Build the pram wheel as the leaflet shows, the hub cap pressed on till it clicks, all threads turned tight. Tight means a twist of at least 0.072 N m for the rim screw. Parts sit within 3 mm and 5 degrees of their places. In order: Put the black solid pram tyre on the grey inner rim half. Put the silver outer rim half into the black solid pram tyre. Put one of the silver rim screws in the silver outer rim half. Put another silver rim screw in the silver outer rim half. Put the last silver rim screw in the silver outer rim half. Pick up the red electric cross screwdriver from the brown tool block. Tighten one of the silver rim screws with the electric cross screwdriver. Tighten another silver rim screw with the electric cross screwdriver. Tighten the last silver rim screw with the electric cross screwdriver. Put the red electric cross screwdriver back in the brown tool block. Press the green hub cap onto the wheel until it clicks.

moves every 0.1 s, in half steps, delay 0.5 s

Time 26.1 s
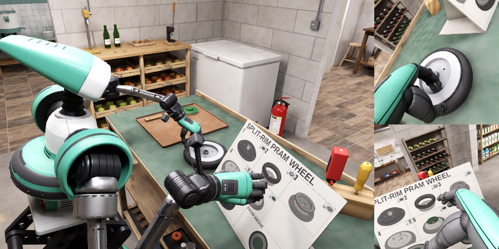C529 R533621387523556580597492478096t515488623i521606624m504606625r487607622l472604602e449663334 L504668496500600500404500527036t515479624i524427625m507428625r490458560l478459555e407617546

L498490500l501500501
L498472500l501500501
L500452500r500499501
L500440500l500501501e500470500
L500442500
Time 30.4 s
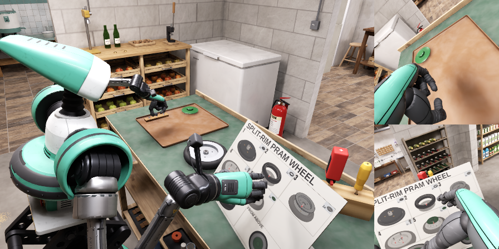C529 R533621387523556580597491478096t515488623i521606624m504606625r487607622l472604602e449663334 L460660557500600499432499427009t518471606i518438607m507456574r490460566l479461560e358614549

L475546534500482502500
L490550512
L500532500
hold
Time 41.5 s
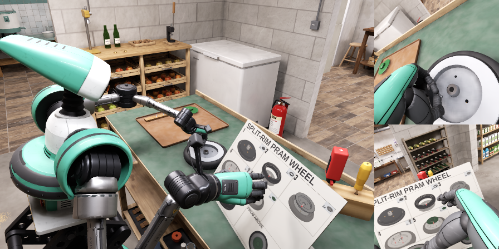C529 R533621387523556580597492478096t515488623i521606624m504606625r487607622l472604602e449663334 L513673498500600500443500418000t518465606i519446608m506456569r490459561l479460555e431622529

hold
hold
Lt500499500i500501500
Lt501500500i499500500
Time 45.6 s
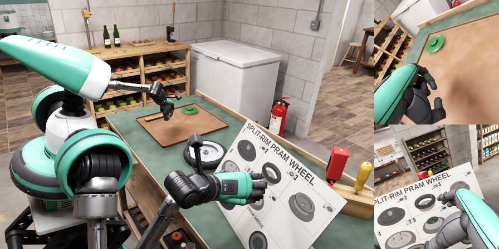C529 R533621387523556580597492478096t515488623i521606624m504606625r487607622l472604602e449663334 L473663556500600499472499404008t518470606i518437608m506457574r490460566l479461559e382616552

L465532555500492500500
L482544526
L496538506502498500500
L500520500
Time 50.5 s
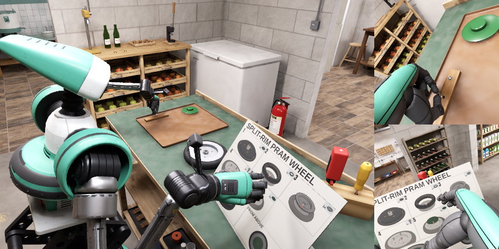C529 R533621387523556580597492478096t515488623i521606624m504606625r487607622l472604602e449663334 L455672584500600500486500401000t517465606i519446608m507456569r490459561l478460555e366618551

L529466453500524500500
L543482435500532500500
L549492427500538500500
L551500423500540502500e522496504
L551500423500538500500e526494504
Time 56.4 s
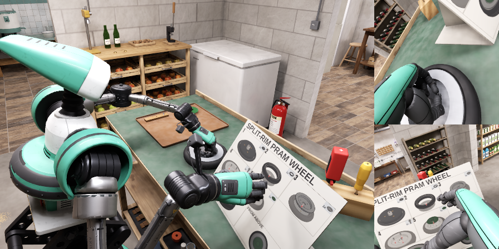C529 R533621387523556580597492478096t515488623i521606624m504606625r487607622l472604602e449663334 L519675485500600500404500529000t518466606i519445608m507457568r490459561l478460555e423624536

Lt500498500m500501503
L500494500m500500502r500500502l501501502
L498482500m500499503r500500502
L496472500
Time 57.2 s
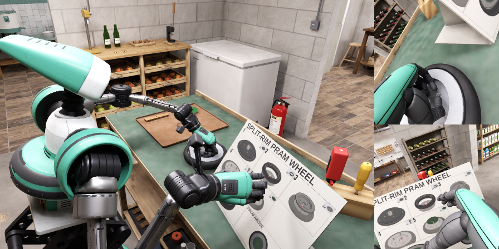C529 R533621387523556580597491478096t515488623i521606624m504606625r487607622l472604602e449663334 L519674485500600500404500529004t518467607i518439608m507457573r490460565l479461559e423624536

L500500500
hold
L496488506500498500500t500503500i500498500
L490470516500492500500
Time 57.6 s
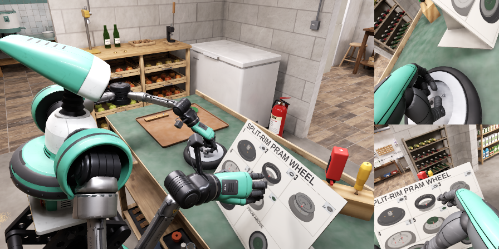C529 R533621387523556580597491478096t515488623i521606624m504606625r487607622l472604602e449663334 L518669485500600500404500529004t518467607i518439608m507457574r490460566l479461560e422622537

L481466538500484500500e474478520
L467480565500474500500e455482533
L457492587500466500500e439490539
L452500593498462502500e433496537
L454498593498462500500e435494531
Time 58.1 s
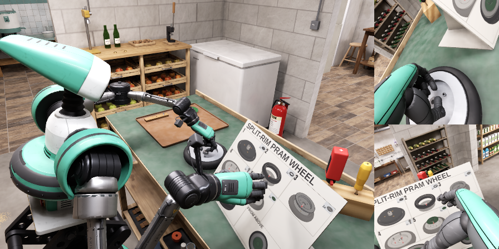C529 R533621387523556580597492478096t515488623i521606624m504606625r487607622l472604602e449663334 L517666487500600500404500527007t518469606i518437608m507456574r490460566l479461560e421621538

L454500591500464500500
L454498591502464502500
L454498591500462502500
L454500593500462502500
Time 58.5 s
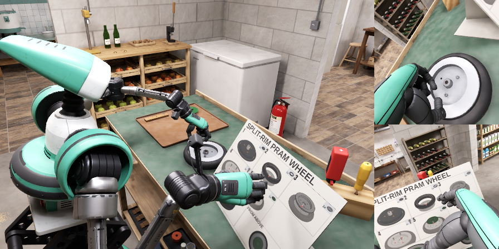C529 R533621387523556580597492478096t515488623i521606624m504606625r487607622l472604602e449663334 L509664502500600500400500505008t518470607i518437608m507456574r490460566l479461560e410618545

L454500593500462500500
L454498591500464500500e446492509
L454498591500464500500e448490507
L454498591500464502500e454492505
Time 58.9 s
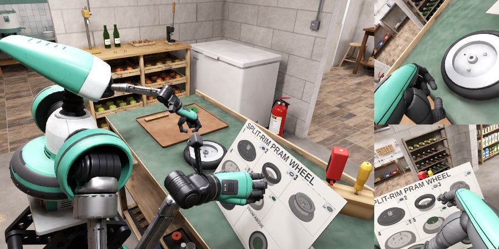C529 R533621387523556580597492478096t515488623i521606624m504606625r487607622l472604602e449663334 L500663521500600500402500479008t518470607i518437608m507456574r490460566l479461560e397618550

L452502591500462502500e458496503
L454500593502462502500
L454498593502462500500
L454498591500462500500
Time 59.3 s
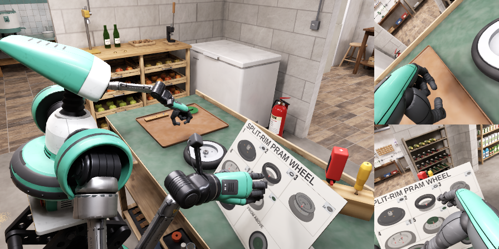C529 R533621387523556580597491478096t515488623i521606624m504606625r487607622l472604602e449663334 L490663540501600499411500454008t518470607i518437608m507456574r490460566l479461560e385617552

L454498591500462500500
L454500591500464500500
L454500593500464500500
L455506585500466500500e486494498
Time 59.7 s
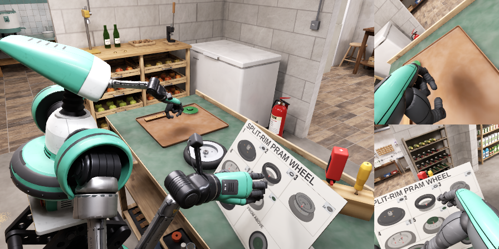C529 R533621387523556580597491478096t515488623i521606624m504606625r487607622l472604602e449663334 L480663559500600500427500432008t518470607i518437608m507456574r490460566l479461560e377616552

L463518573502470502500
L475532550502478500500
L486546524
L496538506
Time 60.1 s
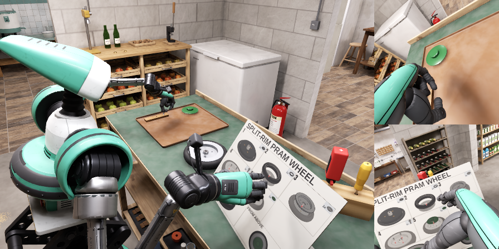C529 R533621387523556580597491478096t515488623i521606624m504606625r487607622l472604602e449663334 L471663578501600499447500415008t518470607i518437608m507456574r490460566l479461560e372617552

L500520500
hold
L500500498
hold
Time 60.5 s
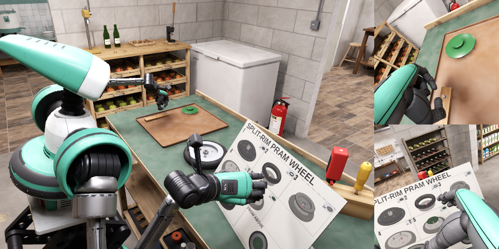C529 R533621387523556580597491478096t515488623i521606624m504606625r487607622l472604602e449663334 L465669589500600500461500408008t518470607i518437608m507456574r490460566l479461560e371617552

L500506502
L500514508
L500520510
L500520506
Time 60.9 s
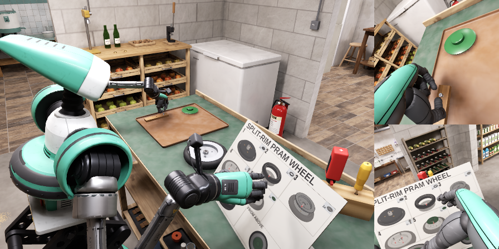C529 R533621387523556580597491478096t515488623i521606624m504606625r487607622l472604602e449663334 L465672589501600500461500408008t518470607i518437608m507456574r490460566l479461560e371618551

L500514502
hold
hold
hold
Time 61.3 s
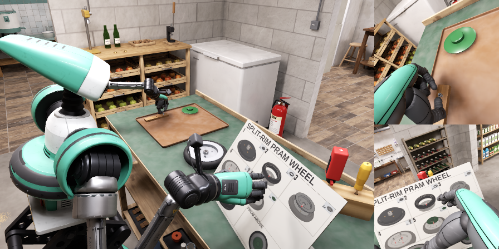C529 R533621387523556580597491478096t515488623i521606624m504606625r487607622l472604602e449663334 L465674590500600500461500408008t518470607i518437608m507456574r490460566l479461560e371619551

hold
L500498500
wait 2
L500498500
hold
L498498500
hold
L500498500
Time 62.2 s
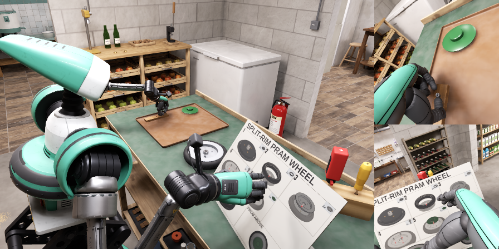C529 R533621387523556580597491478096t515488623i521606624m504606625r487607622l472604602e449663334 L465676590500600500461500408008t518470607i518437608m507456574r490460566l479461560e371619551

hold
Lt500497500i500503500
L500500500t500495500i501505500
L500502500i501505500
Lt500497500i501506500
Li500505500
Lt500498500i500505500
Lt500502499i500501499
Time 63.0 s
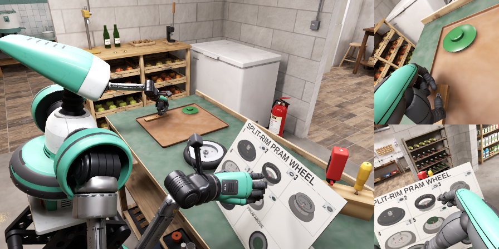C529 R533621387523556580597491478096t515488623i521606624m504606625r487607622l472604602e449663334 L465676590500600500461500408006t518468607i518438608m507456574r490460566l479461560e371619551

Lt500500498i500502498m500500498r500500498l500499498
Lm500500497r500500497l501500497
Lt500498499i500503499m500500497r500500497l501500497
Lm500500497r500500497l500500498
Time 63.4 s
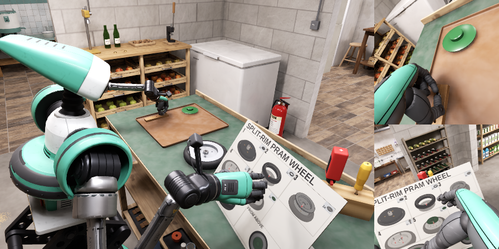C529 R533621387523556580597491478096t515488623i521606624m504606625r487607622l472604602e449663334 L465676590500600500461500408000t518465607i519445609m507456574r490460566l479461560e371619551

Lt500498500m500500497r500499498l500499498
hold
Lr500499499
hold
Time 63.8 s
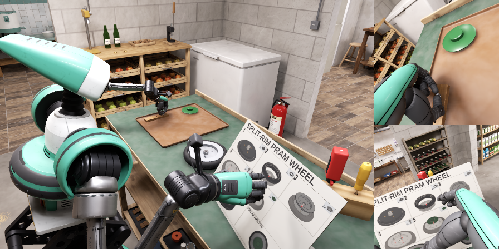C529 R533621387523556580597491478096t515488623i521606624m504606625r487607622l472604602e449663334 L465676590500600500461500408000t518465605i519446607m507456572r490460564l479461557e371619551

hold
L500496500
L500492500
L500488500
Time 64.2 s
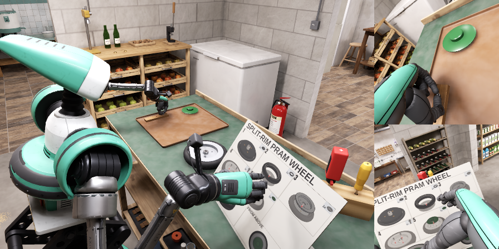C529 R533621387523556580597491478096t515488623i521606624m504606625r487607622l472604602e449663334 L465676590501600500461500408000t517465606i519446608m507456569r490459561l479460555e371619551

L500486500
L500482500
L500482500
L500486500
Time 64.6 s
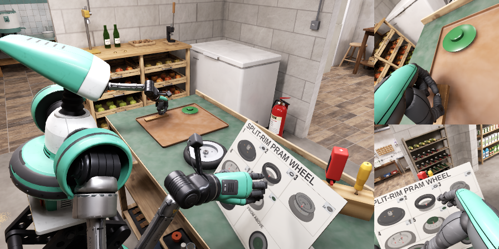C529 R533621387523556580597491478096t515488623i521606624m504606625r487607622l472604602e449663334 L465676590500600500461500408000t517465606i519446608m507456569r490459561l479460555e371619551

hold
hold
hold
L500472498
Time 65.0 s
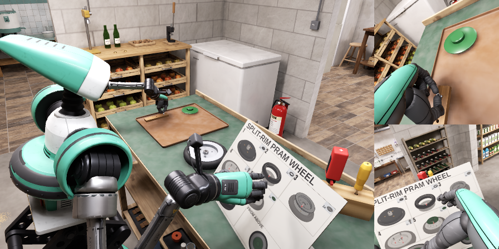C529 R533621387523556580597491478096t515488623i521606624m504606625r487607622l472604602e449663334 L465673590500600500461500408000t517465606i519447608m507456569r490459561l479460555e371619551

L502446494500502500500
L510444482500510500500
L519464468500522502500
L531482453500532502500e506490502
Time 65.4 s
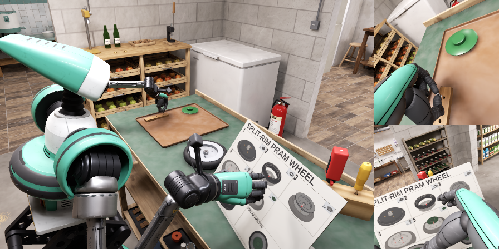C529 R533621387523556580597491478096t515488623i521606624m504606625r487607622l472604602e449663334 L465672590500600500461500408000t517465606i519447608m507456569r490459561l479460555e371618551

L537494447500538500500
L537500443500540500500
L537498441500540500500
L537498441500538500500
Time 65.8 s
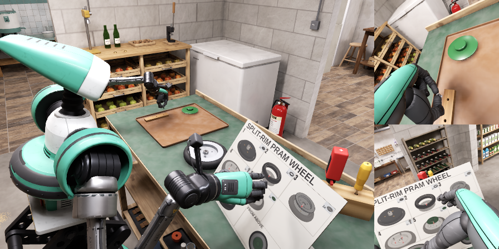C529 R533621387523556580597491478096t515488623i521606624m504606625r487607622l472604602e449663334 L466663588500600500457500410000t517465606i519447608m507456569r490459561l479460555e371616552

L537498443498538500500
L537500443498540500500
L537500441500540500500
L537500441500540498500e522498500
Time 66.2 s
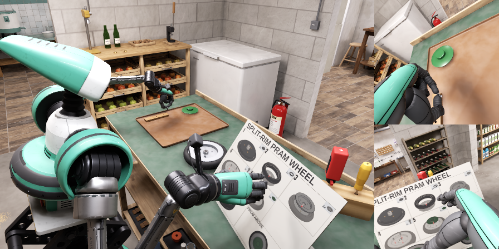C529 R533621387523556580597492478096t515488623i521606624m504606625r487607622l472604602e449663334 L474662577500600500434500424000t517465606i519447608m507456569r490459561l479460555e373616552

L537500441500538498500e524496500
L537498443500538500500
L537502441500540500500
L539500443500540500500
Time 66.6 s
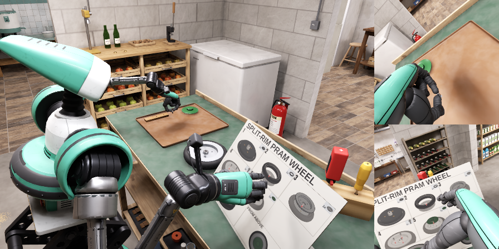C529 R533621387523556580597491478096t515488623i521606624m504606625r487607622l472604602e449663334 L482662565499600500416499446000t517465606i519447608m507456569r490459561l479460555e377617552

L537500443498538500500
L537498443498538500500
L537498443500540498500
L537500441500540498500
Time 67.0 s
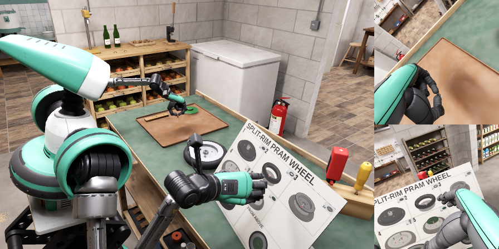C529 R533621387523556580597491478096t515488623i521606624m504606625r487607622l472604602e449663334 L489662553499600500404500471000t517465606i519447608m507456569r490459561l479460555e382617552

L537500441500538500500e546500491
L537500441500538500500e552502487
L537498443500540500500e552504485
L537498443500540500500e554506481
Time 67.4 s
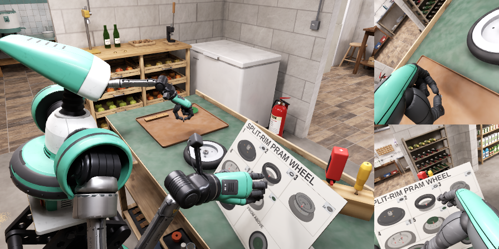C529 R533621387523556580597491478096t515488623i521606624m504606625r487607622l472604602e449663334 L497662541499600500400499498000t517465606i519447608m507456569r490459561l479460555e391618551

L537500443500538500500e554504479
L537498441500538498500
L537498441500538498500
L537500441500540500500
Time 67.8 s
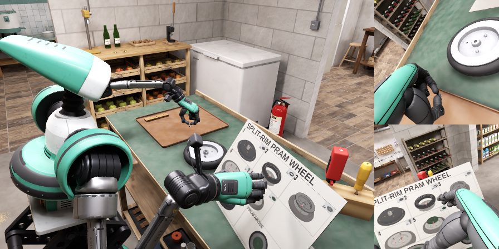C529 R533621387523556580597491478096t515488623i521606624m504606625r487607622l472604602e449663334 L505662529500600500404500526000t517465606i519447608m507456569r490459561l479460555e401619548

L537500441498540500500
L537500441498538500500
L537500443500538500500
L537500443502538498500
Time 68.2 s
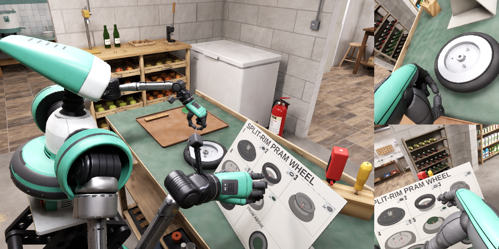C529 R533621387523556580597491478096t515488623i521606624m504606625r487607622l472604602e449663334 L513662518500600500415500552000t517465606i519447608m507456569r490459561l479460555e413620543

L535502443500538498500
L531512449500534500500
L525524460500526500500
L516538478502516500500
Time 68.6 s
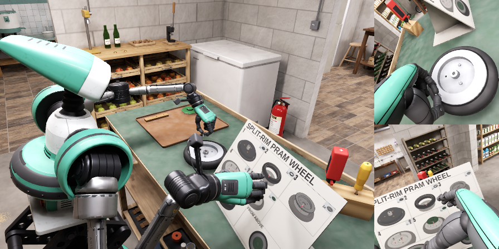C529 R533621387523556580597491478096t515488623i521606624m504606625r487607622l472604602e449663334 L520662506500600499432500574000t517465606i519447608m507456569r490459561l479460555e426621534

L506544492
L500532500
hold
hold
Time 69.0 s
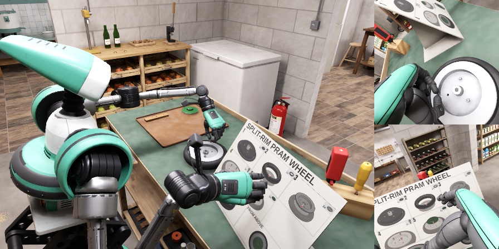C529 R533621387523556580597491478096t515488623i521606624m504606625r487607622l472604602e449663334 L528663495500600500453500588000t517465606i519447608m507456569r490459561l479460555e438622521

hold
hold
L498502502e498494504
L496504504
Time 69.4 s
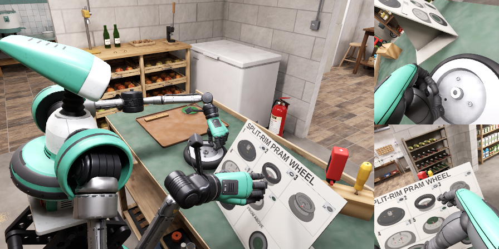C529 R533621387523556580597491478096t515488623i521606624m504606625r487607622l472604602e449663334 L529671493500600500458500591000t517465606i519447608m507456569r490459561l479460555e439624518

L494506506
L494506506
L496504504
hold
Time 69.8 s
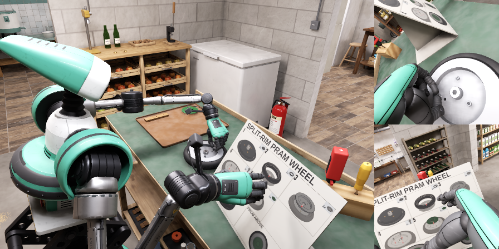C529 R533621387523556580597492478096t515488623i521606624m504606625r487607622l472604602e449663334 L529671493500600500457500591000t517465606i519447608m507456569r490459561l479460555e439624519

hold
hold
L500500500
L502502498
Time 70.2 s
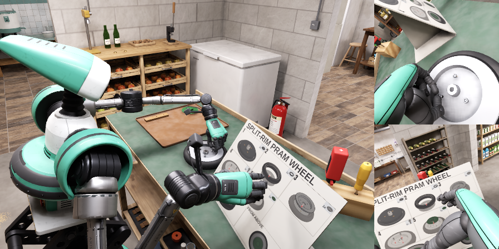C529 R533621387523556580597492478096t515488623i521606624m504606625r487607622l472604602e449663334 L528672494500600500457500590000t517465606i519447608m507456569r490459561l479460555e438624520

L502506498
L500506498
L500506500
L500506500
L500508498
L500508498
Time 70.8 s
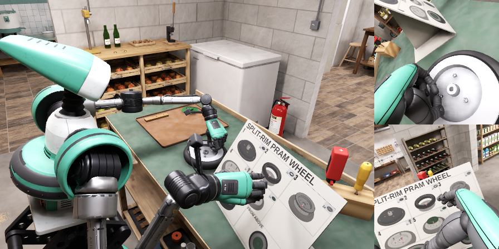C529 R533621387523556580597491478096t515488623i521606624m504606625r487607622l472604602e449663334 L528673494500600500457500590000t517465606i519447608m507456569r490459561l479460555e438624520

Lt501496498i500502499
hold
hold
L500504498t500498499i500501500
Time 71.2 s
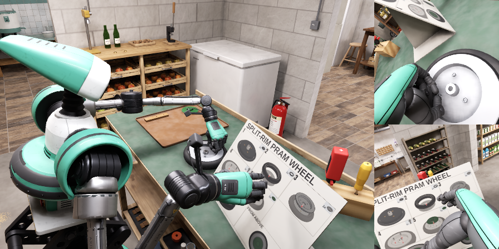C529 R533621387523556580597491478096t515488623i521606624m504606625r487607622l472604602e449663334 L528674494500600500457500590000t517465606i519447608m507456569r490459561l479460555e438625519

Lt500500501i500501500
Lt500501500i500499500
Lt500502500i500498500
Lt500503500i500497500
Lt500504501i499496500
Lt500504501
Lt500501500
Lt500499500
Li500498500
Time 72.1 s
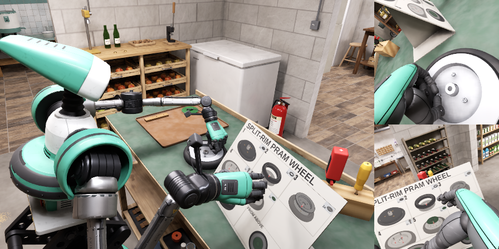C529 R533621387523556580597492478096t515488623i521606624m504606625r487607622l472604602e449663334 L528674494500600500457500590001t517467606i519445608m507456569r490459561l479460555e438625519

L500494500t500498500m500500501r500500501
L500484500i500498500
L498472502
L496468508i499498500m500500502r500500502l500500502
L496472508m500500503l500501502
Lt500499500i500499500m499500504r500500502l500501503
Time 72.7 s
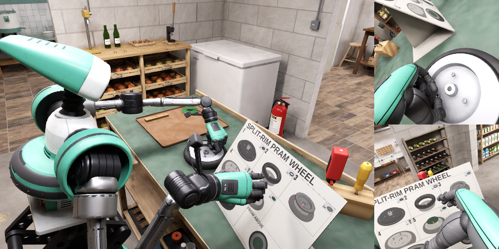C529 R533621387523556580597491478096t515488623i521606624m504606625r487607622l472604602e449663334 L528675494500600500457500590005t517469607i518442607m507456568r490459561l479460555e438625519

Lr500500502l500500502
Ll500500502
Lm500500501
L500484500t500506500i499494500r500501501
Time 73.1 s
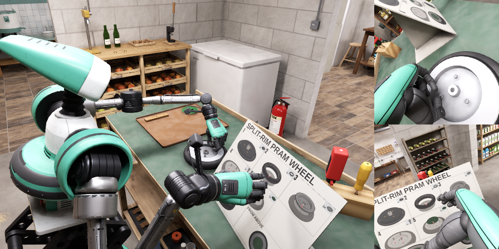C529 R533621387523556580597491478096t515488623i521606624m504606625r487607622l472604602e449663334 L528669495500600500457500590005t517468606i518439608m507457570r490459563l479460556e438623520

L500456500t499510499i498489500
L496434502t498515501i498486500
L492430506t498510501
L488442514498492498500t499506501e482474524
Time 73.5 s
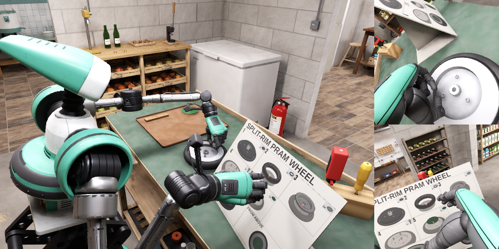C529 R533621387523556580597492478096t515488623i521606624m504606625r487607622l472604602e449663334 L528669495500600500457500590004t517467606i518439608m506457574r490459565l478461559e438623520

L486456518496478496500e465484545
L482468522494466494500
L478476524494462492500
L476476524494462492500
